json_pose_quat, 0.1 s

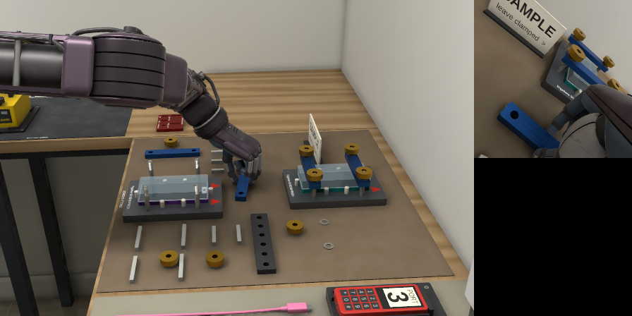R 562 -169 14, 0 0 -100, 85 -52 0, 8, tips 13 25 105, 13 55 106, 6 37 62, -8 34 55, -18 33 50. Base. Camera 190 -968 537, 36 80 -48, 91 -42 -2
{"arm": {"position": [0.562, -0.169, 0.014], "rotation": [0.002, -0.872, -0.490, -0.001], "gripper": 0.008, "thumb": [0.013, 0.025, 0.105], "index": [0.013, 0.055, 0.106], "middle": [0.006, 0.037, 0.062], "ring": [-0.008, 0.034, 0.055], "little": [-0.018, 0.033, 0.050]}, "base": [0.000, 0.000, 0.000]}

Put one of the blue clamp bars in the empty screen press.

{"arm": {"position": [0.562, -0.169, 0.015], "gripper": 0.000, "thumb": [0.013, 0.033, 0.102], "index": [0.014, 0.045, 0.103], "middle": [0.006, 0.037, 0.060], "ring": [-0.008, 0.034, 0.053], "little": [-0.018, 0.033, 0.048]}}
